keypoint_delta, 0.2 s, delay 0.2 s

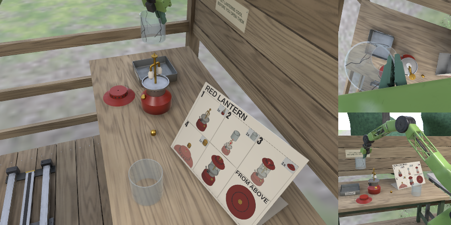R -23 443 1064, 24 92 30, 78 0 -63, 4. Camera 800, 0 66 75, 100 0 0

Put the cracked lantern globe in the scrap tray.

R499561573499499501494499508
